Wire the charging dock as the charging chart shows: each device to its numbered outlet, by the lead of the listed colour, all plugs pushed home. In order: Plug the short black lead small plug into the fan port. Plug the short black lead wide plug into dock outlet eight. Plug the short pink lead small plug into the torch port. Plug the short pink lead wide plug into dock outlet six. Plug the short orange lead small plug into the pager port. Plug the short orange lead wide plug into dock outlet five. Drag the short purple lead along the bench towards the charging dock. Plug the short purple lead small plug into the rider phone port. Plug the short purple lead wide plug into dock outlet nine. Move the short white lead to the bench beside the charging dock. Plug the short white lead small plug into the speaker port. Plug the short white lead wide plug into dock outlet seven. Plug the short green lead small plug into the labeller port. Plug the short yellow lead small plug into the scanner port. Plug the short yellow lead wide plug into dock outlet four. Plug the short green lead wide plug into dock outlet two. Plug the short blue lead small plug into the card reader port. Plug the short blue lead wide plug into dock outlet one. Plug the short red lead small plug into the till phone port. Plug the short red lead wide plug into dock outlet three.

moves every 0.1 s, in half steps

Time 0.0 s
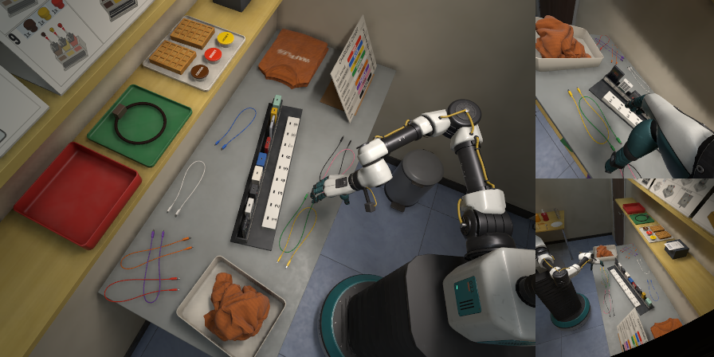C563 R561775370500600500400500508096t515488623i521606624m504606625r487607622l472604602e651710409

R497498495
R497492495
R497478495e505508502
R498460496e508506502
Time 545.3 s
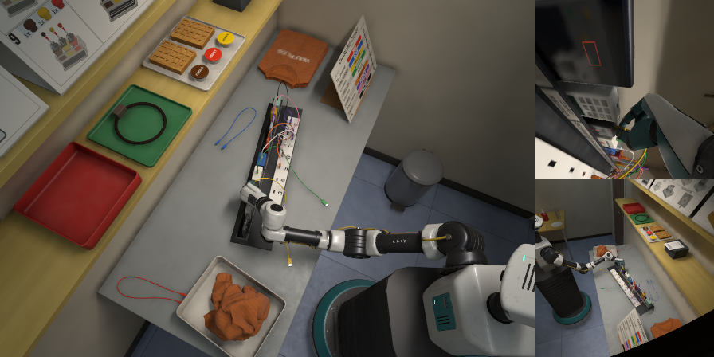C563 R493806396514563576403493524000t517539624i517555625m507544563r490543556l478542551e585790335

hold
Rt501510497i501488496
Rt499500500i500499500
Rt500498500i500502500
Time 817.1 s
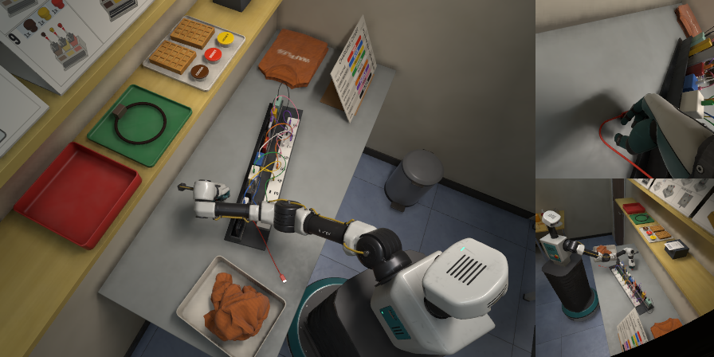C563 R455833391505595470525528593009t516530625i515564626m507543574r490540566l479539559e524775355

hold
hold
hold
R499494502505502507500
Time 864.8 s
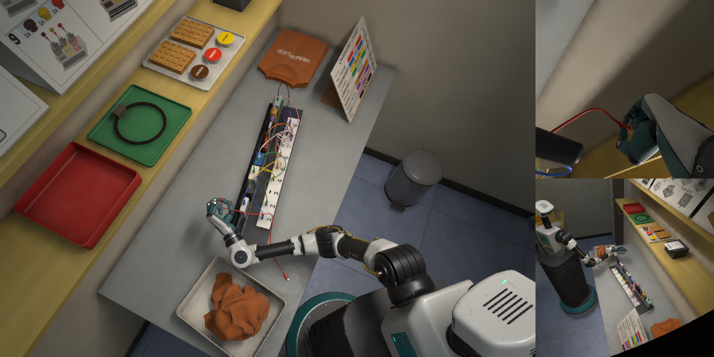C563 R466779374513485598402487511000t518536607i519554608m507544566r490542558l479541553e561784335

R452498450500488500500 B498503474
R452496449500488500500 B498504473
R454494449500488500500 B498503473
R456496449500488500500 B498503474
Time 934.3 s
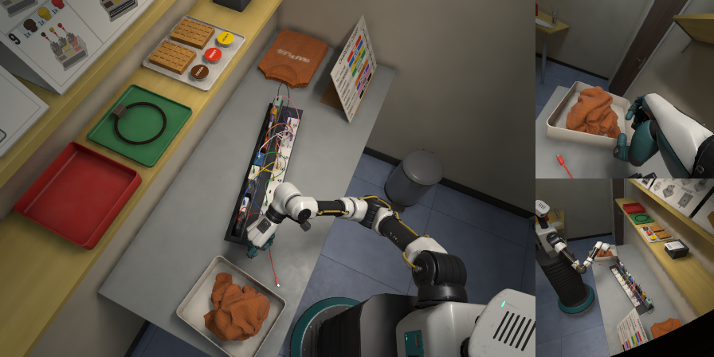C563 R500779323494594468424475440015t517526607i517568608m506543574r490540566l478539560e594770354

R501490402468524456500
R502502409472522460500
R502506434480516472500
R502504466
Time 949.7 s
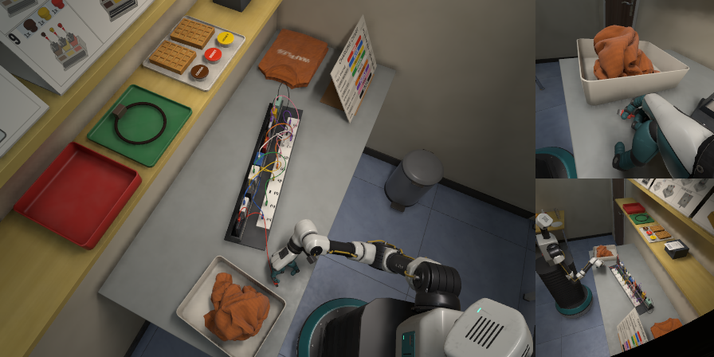C563 R523834315513589457404500471031t515513610i521573623m506543574r490540566l478539560e615816331

hold
Ri500502501
Ri500502501
Ri500502501
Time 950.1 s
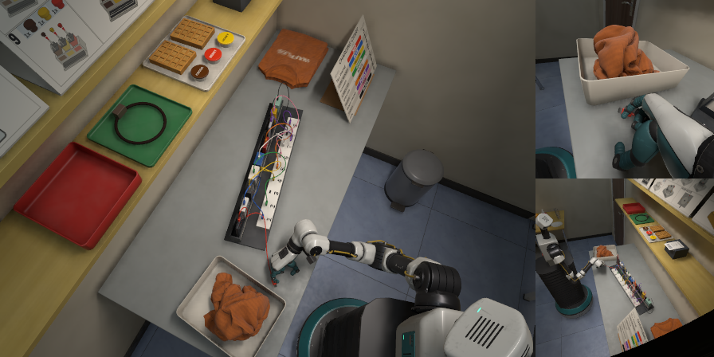C563 R523835315513589457404500471032t515513610i521576624m506543574r490540566l478539560e614816331

R500498497i500502501
Ri500503501
Ri500503501
Ri500503501
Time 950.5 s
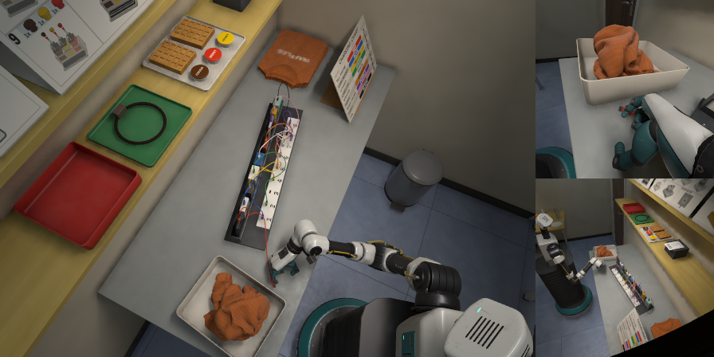C563 R523835315513589457404500471034t515513610i521579625m506543574r490540566l478539560e614816330

hold
hold
hold
hold
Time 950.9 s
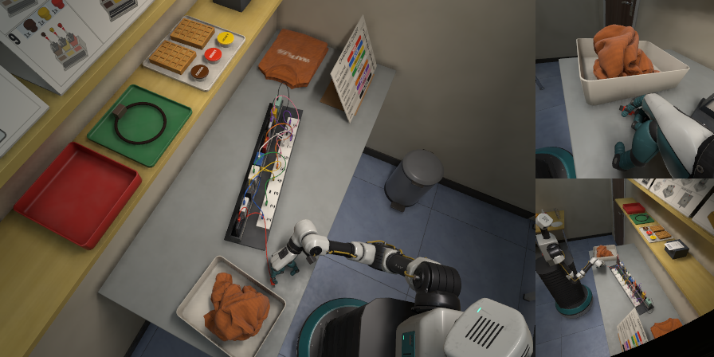C563 R523835315513589457404500471034t515513610i521580626m506543574r490540566l478539560e614816330

R501488499t502508496i495502491
R500480497t502512496i495497482
R498480496
R493488493t500503499i499494490
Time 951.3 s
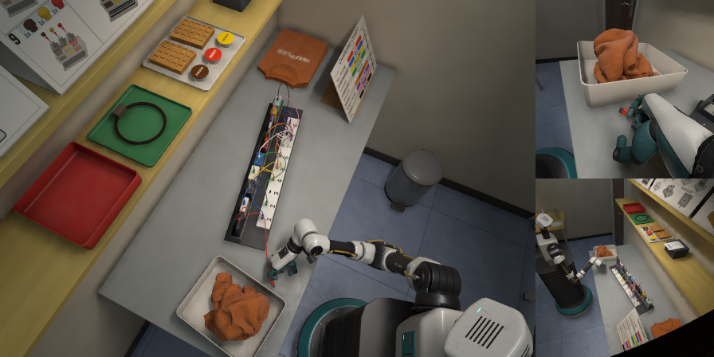C563 R523832315513589457404500471022t517524606i516577609m506543574r490540566l478539560e614815331

R480494490i501491498
R467496486t500499500i501495500
R457498482i501495500
R457498482t500502500
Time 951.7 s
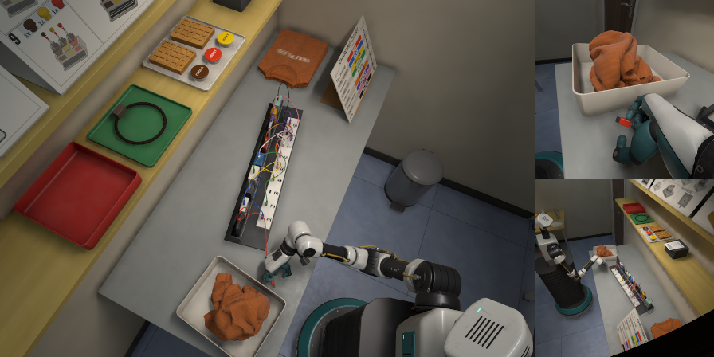C563 R516832313513589456404500471019t517523606i517570608m506543574r490540566l478539560e606817325

R470498486t500500499
Rt500504499i500494498m500500498r500500498l501500498
Rt500501500i500498500m500500499r500500499l501500500
R504496498t501505499i501495498m500500498r500500498l500500498
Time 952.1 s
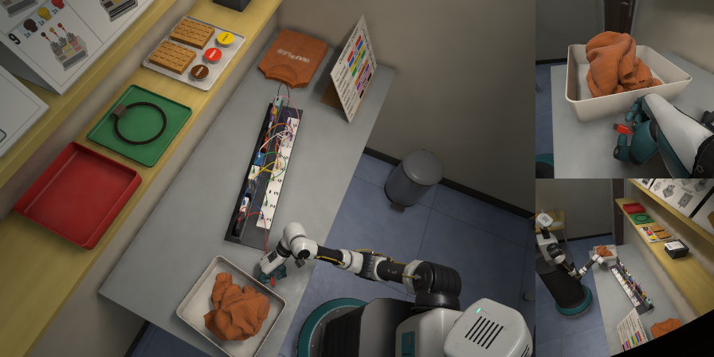C563 R513832312513589457404500471014t517526606i517566607m506543573r490540565l479539559e602817322

Rt500500501i499503501m500500501r500500501l500500501
hold
Ri499503501
hold
hold
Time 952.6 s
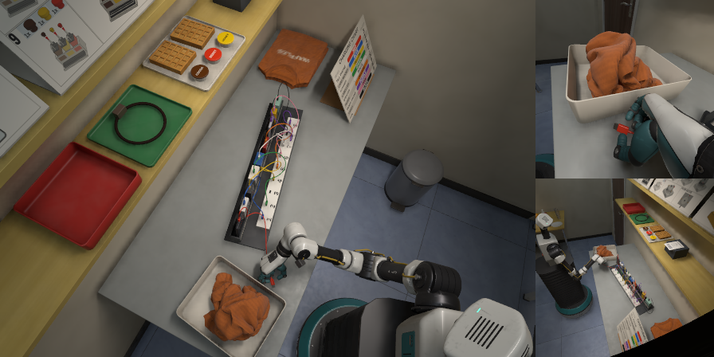C563 R513832312513589457404500471015t517526607i517568608m506543574r490540566l479539559e602817322

R510500495500520500500
R518502495500536500500
R518508492500536500500
R508512494501522501500
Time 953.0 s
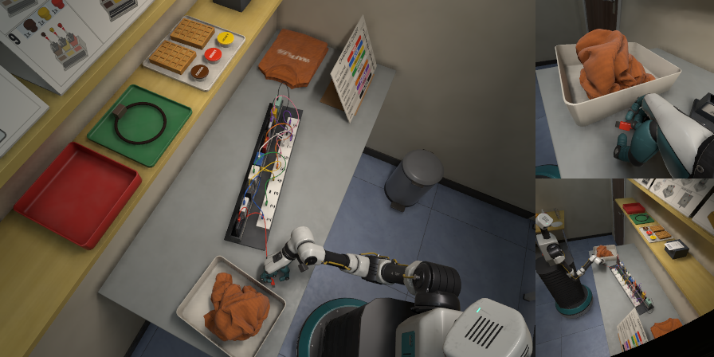C563 R515833311506589455401500488015t517526607i517568608m506543574r490540566l479539559e609820319

R497518494501512501500
R493518493500504500500
R493510496
hold
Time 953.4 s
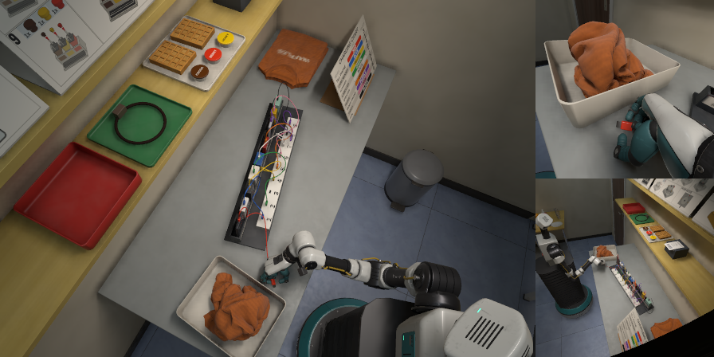C563 R514837310503589455400500493015t517526607i517568607m506543574r490540566l479539559e609821315

hold
hold
hold
hold
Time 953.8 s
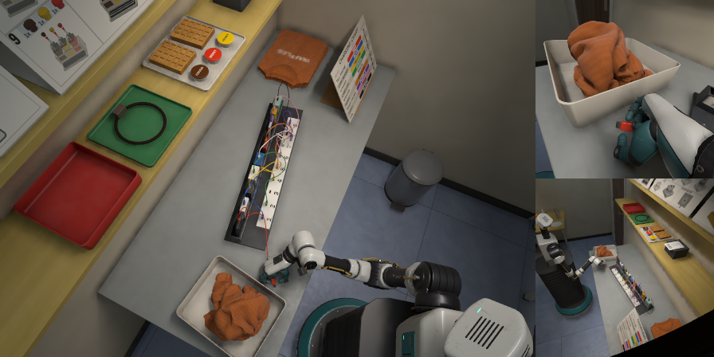C563 R514837310503589455400500493015t517526607i517568607m506543574r490540566l479539559e609821315

hold
hold
hold
hold
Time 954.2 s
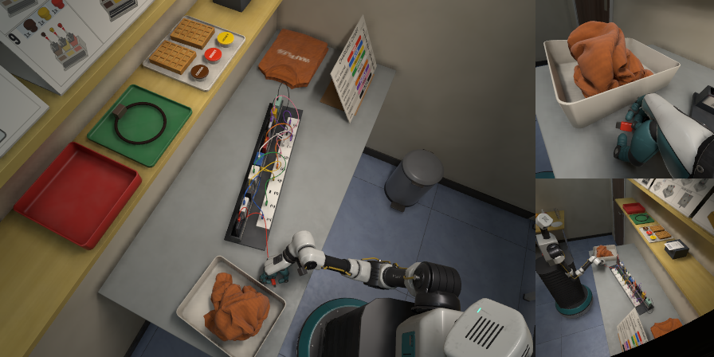C563 R514837310503589455400500493015t517526607i517568607m506543574r490540566l479539559e609821315

hold
hold
hold
hold
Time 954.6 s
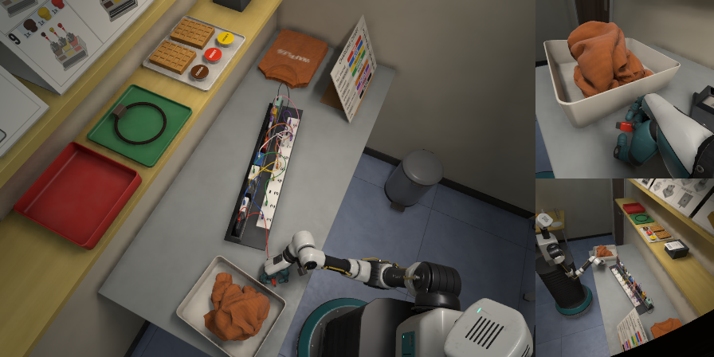C563 R514837310503589455400500493015t517526607i517568607m506543574r490540566l479539559e609821315

hold
hold
hold
hold
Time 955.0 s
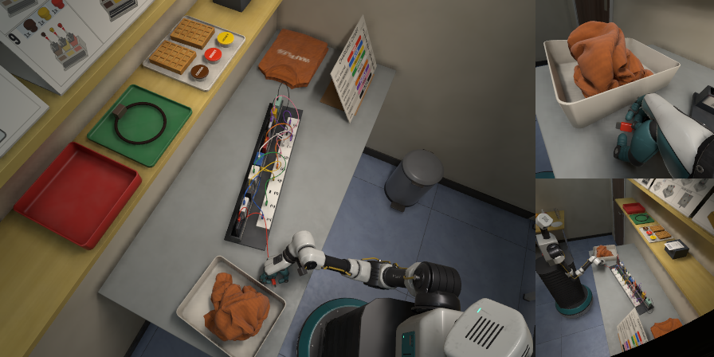C563 R514837310503589455400500493015t517526607i517568607m506543574r490540566l479539559e609821315

hold
hold
hold
hold
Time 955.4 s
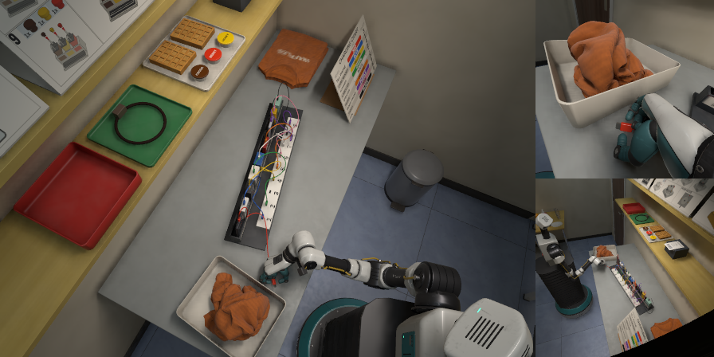C563 R514837310503589455400500493015t517526607i517568607m506543574r490540566l479539559e609821315

hold
hold
hold
hold
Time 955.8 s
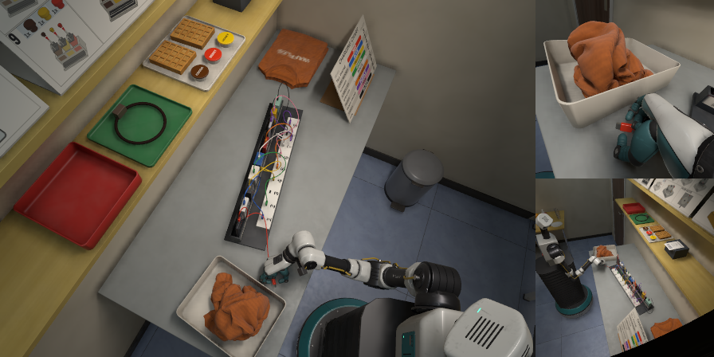C563 R514837310503589455400500493015t517526607i517568607m506543574r490540566l479539559e609821315

hold
hold
hold
hold
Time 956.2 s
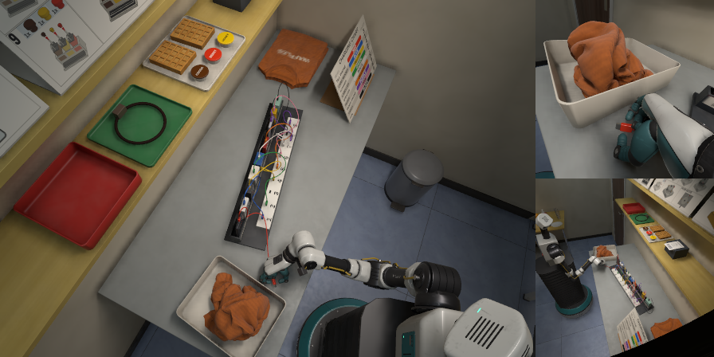C563 R514837310503589455400500493015t517526607i517568607m506543574r490540566l479539559e609821315

hold
hold
hold
hold
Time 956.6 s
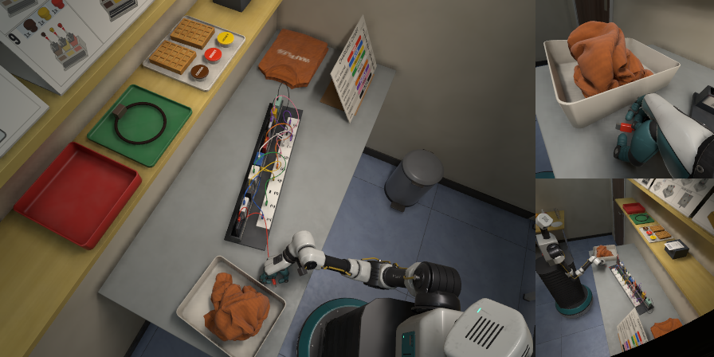C563 R514837310503589455400500493015t517526607i517568607m506543574r490540566l479539559e609821315

hold
hold
hold
hold
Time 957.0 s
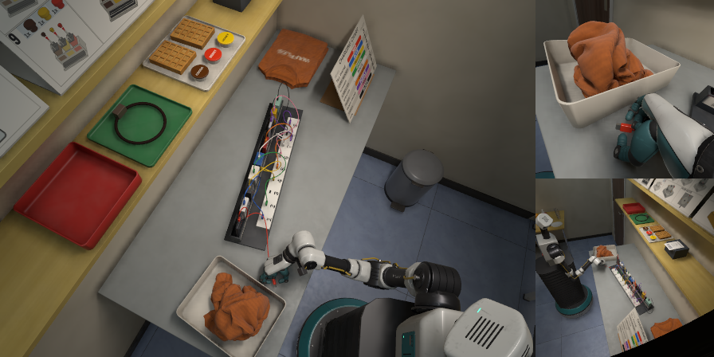C563 R514837310503589455400500493015t517526607i517568607m506543574r490540566l479539559e609821315

hold
hold
hold
hold
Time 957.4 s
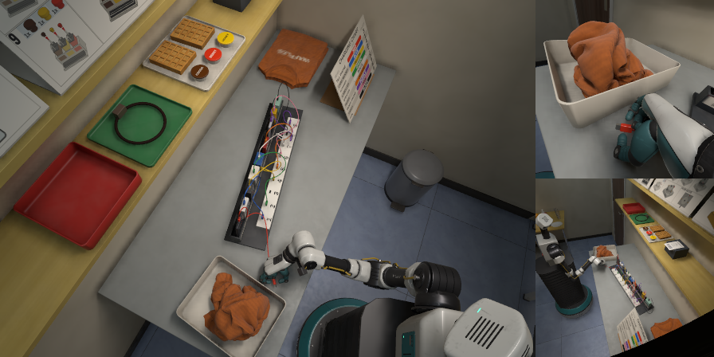C563 R514837310503589455400500493015t517526607i517568607m506543574r490540566l479539559e609821315

hold
R510464509
R521432522499500501500
R533416538503500500500
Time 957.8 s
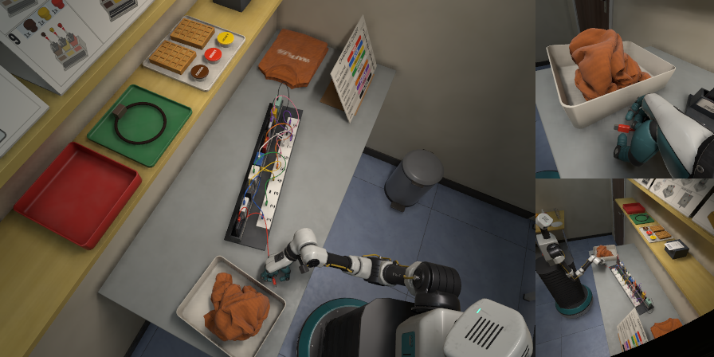C563 R516831312503589455400500493015t517526607i517568607m506543574r490540566l479539560e610819320

R537430542508500497500
R527456530
R510480509503500497500
hold
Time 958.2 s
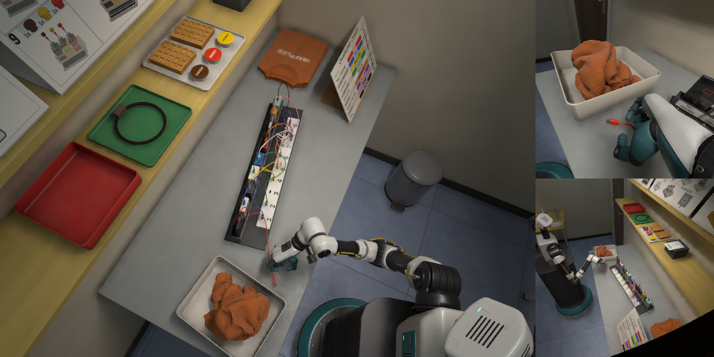C563 R521822319504591458400502493015t517526607i517568607m506543574r490540566l479539560e614814333

hold
hold
R501498499t501499501i500501502
Rt501494509i498509511
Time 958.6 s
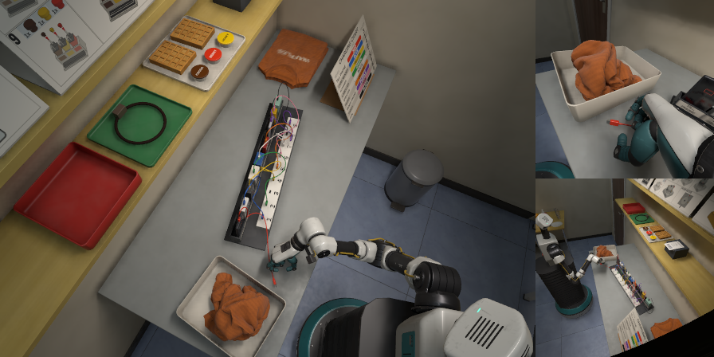C563 R521822319505591458400502493015t517526607i517568608m506543574r490540566l479539560e614815333

Rt501482516i498523517
Rt500470516i499530514
Rt500471509i500524506
Rt498480501
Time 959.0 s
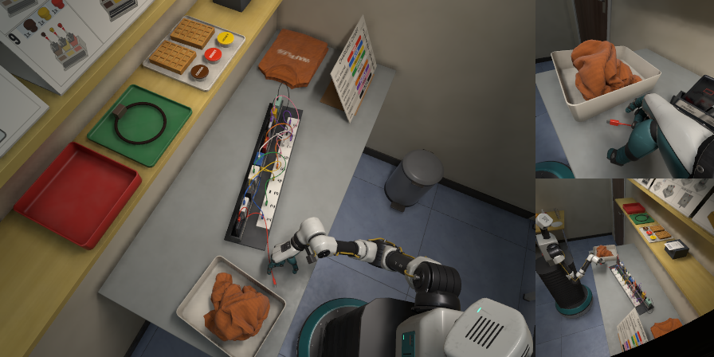C563 R521822319505591458400502493059t518497625i515599625m506543574r490540566l479539560e614815333

Ri500506498
Rt498496499
Ri500503499
hold
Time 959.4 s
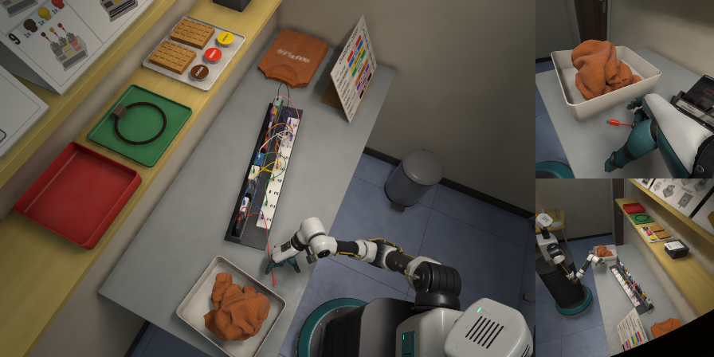C563 R521822319505591458400502493071t516488623i515605624m506543574r490540566l479539560e614815333

hold
hold
hold
R482500508490488496500t499516502i500489502
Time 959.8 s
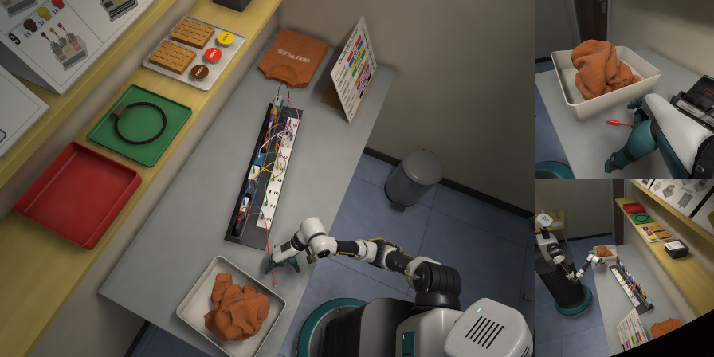C563 R521822319505591458400502493072t516488623i515606624m506543574r490540566l479539560e614815333

R464504519477476493500
R453506528467472492500t500514501i500485501
R454508526462476495500t500508499i500489500
R464504521462486498500t500508499i500490499
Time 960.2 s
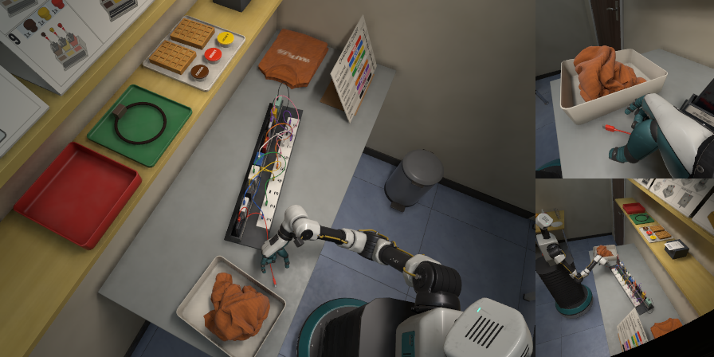C563 R514823323517580443403504476047t515505625i515589626m506543574r490540566l479539560e603808339

R472502515467492500500t500511500i500489500
R486498509482498502500t500512500i500488500
R496498502493500502500t500511500i500487500
Rt500509500i500490500
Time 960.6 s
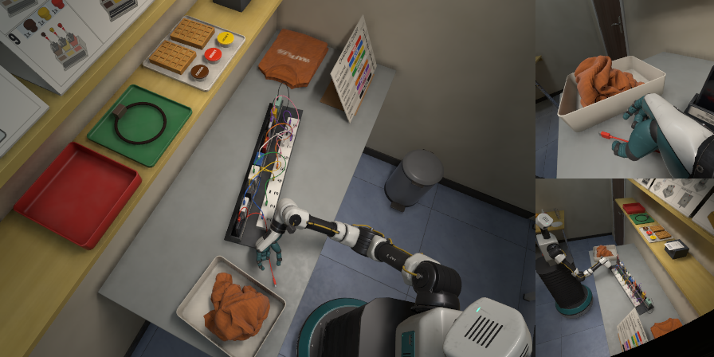C563 R510823325519570432404500473027t515518625i515575625m506543574r490540566l479539560e598806341

Rt500507500i500495500
Rt500502500i500497500
hold
Rt501505499i501492499m500500499r500500499l500500499
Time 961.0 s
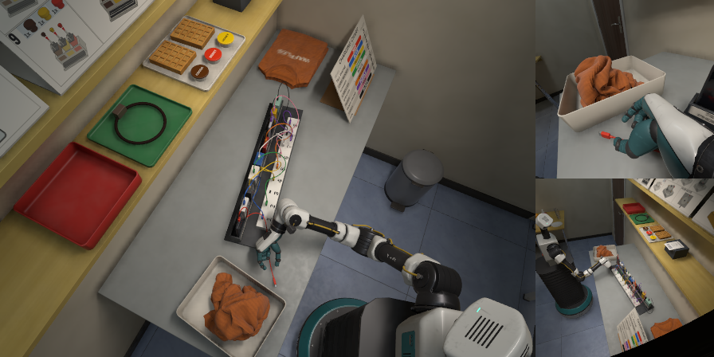C563 R510823325519570432404500473019t515523624i515570625m506543574r490540566l479539559e599806341

Rt500501500i500499500m500500501r500501500l501500500
Rt501508499i501493499m500500499r500500499l500500499
R505504486t500499500i499503500m500500501r500500501l500500501
R511516467
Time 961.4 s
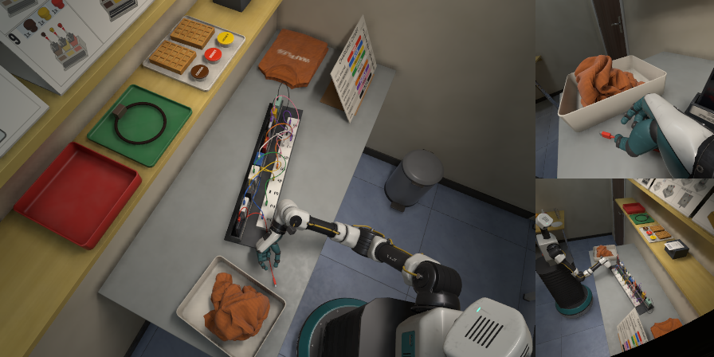C563 R510824323519570432404500473012t515528624i516566625m506543574r490540566l479539559e599806341

R516530450500502500500
R517536448
R515538457
R509536473
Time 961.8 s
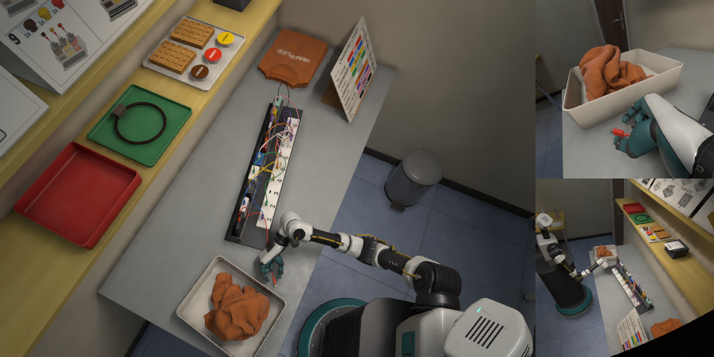C563 R513832314519570431404500474016t515525624i515569625m506543574r490540566l478539560e603812334

R505526486
R503514494
hold
hold
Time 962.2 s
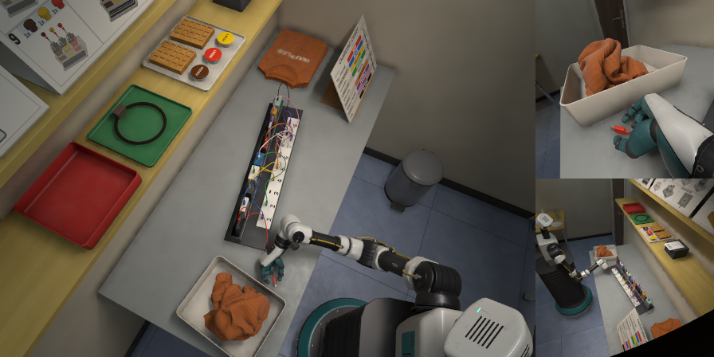C563 R513835313519570431404500474016t516525624i515569625m506543574r490540566l479539560e604813332

hold
Rt499499500
hold
Rt498499501
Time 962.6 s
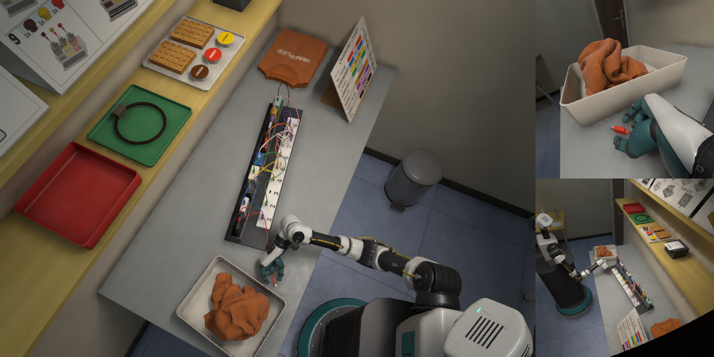C563 R513835313519570431404500474016t516525624i515569625m506543574r490540566l479539560e604813332

Rt499500500
Rt499505499i500496499m500500499r500500498l500500499
Rt500509498i501492498m500500497r500500497l501500497
R501498499t500509498i501492498r500500497
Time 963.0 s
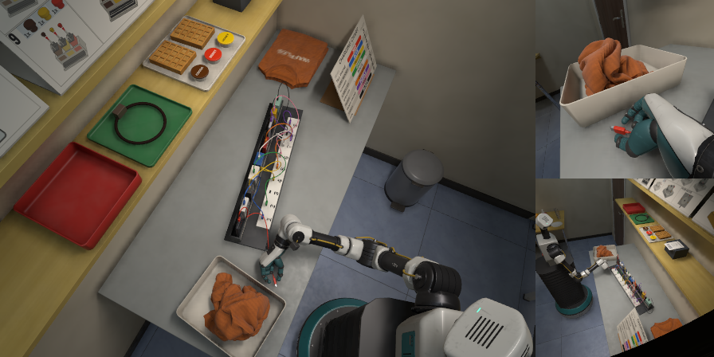C563 R513835314519570431404500474008t516530623i516563624m506543572r490540564l479539558e604813332

Rt500507499i501493499m500500497r500500497l501501497
Rt500506499i501495499m500500497r500500497l501500497
Rt499498502i499503502m500500503r500500503l500500503
Rt499498502i499503502
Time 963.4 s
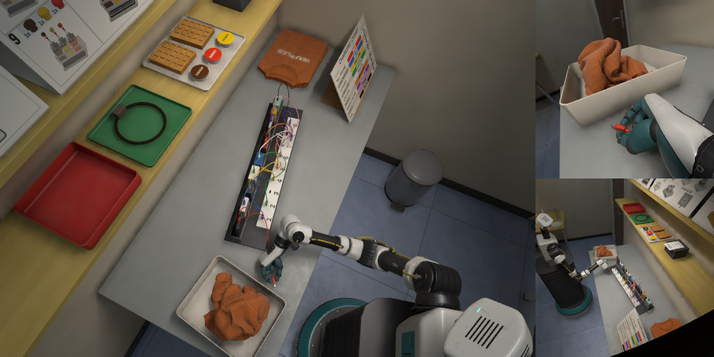C563 R513835314519570431404500474002t516535623i516561624m506543572r490540564l479539557e604813332

Rt499499502i499502502
R503498497t499502501i500498501l500500501
Rt499504500i500496500
Rt499505500i500495500
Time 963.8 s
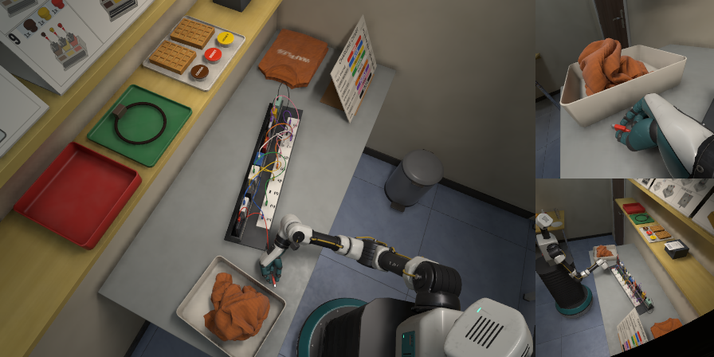C563 R513835314519570431404500474000t516537625i516560625m506543574r490540566l479539560e604813332

Rt499505500i500495500
Rt499505500i501495500
Rt499505498i501495498
Rt500511497i502489497m500500498r500500498l500500498
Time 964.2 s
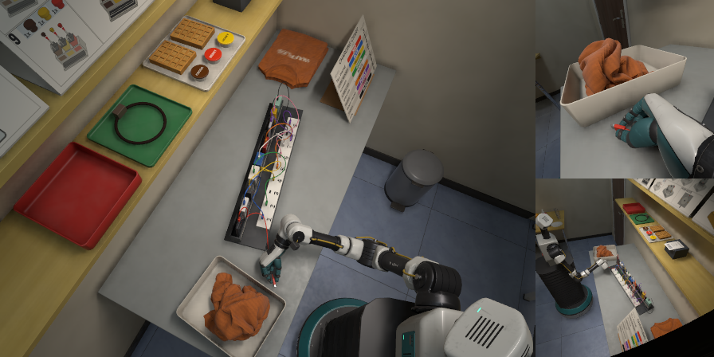C563 R513835314519570431404500474000t516538625i516557626m506543574r490540566l479539560e604813332

Rt500515495i502485495m500500497r500500497l501500497
hold
Rm500500497r500500497l501501497
Rm500500497r500500497
Rm500500497l500500498
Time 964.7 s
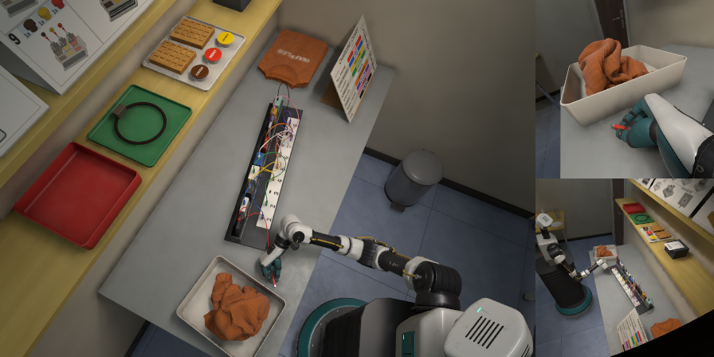C563 R513835314519570431404500474000t517539625i516556626m506543569r490540561l479540555e604813332

R504480504507496501500t500516495i503485495m500500497r500500497l500500498
R510448512519492506500t500516494m500500497l500500498
R520420529532490510500t500514495i502487495m500500497r500501497l500501498
R530416544541490508500t501515494i502485494m500500497l500501498
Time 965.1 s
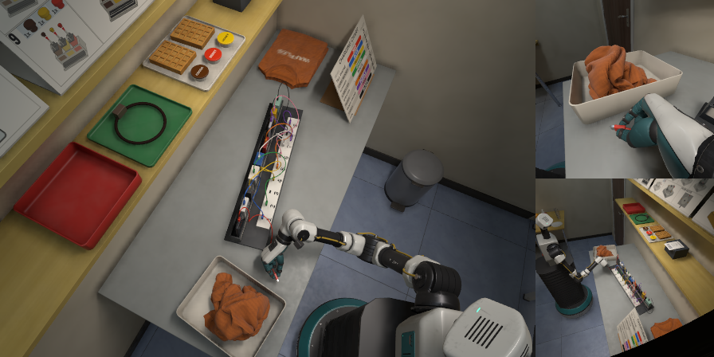C563 R516825318518580444405500469000t515539625i516557626m506543566r490540558l479540553e604811336

R537426561547494505500i502484494m500500497
R540438572550498502500m500501498r499501499l500501498
R540450577551504498500r499501499
R541456580549508496500
